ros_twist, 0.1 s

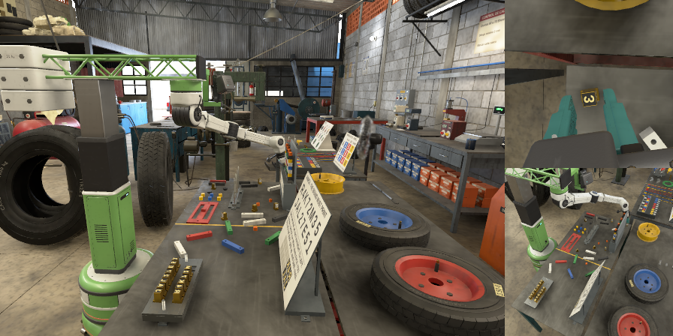R 841 490 70, 34 8 -94, 23 -97 0, 32. Base. Camera 703 -1382 588, -5 97 -25, 100 5 1

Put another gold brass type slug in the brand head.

twist: {linear: {x: -0.009, y: 0.006, z: -0.082}, angular: {x: 0.01, y: 0.04, z: -0.09}}
gripper: {position: 0.032}
cmd_vel: {linear: {x: 0.000, y: 0.000}, angular: {z: 0.00}}
